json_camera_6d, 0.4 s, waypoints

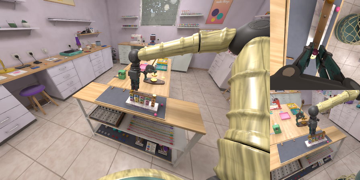R 2 -22 698, 0 81 58, -37 54 -75, 18. Base. Head -12 36. Camera 578, 0 -81 -59
{"arm": {"position": [0.002, -0.022, 0.698], "rotation": [0.929, 0.214, -0.300, -0.369, 0.544, -0.753], "gripper": 0.018}, "base": [0.000, 0.000, 0.000], "head": [-0.209, 0.627]}

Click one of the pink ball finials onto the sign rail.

{"arm": {"position": [0.002, -0.020, 0.700], "rotation": [0.929, 0.215, -0.302, -0.370, 0.544, -0.753], "gripper": 0.000}, "base": [0.000, 0.000, 0.000], "head": [-0.209, 0.627]}
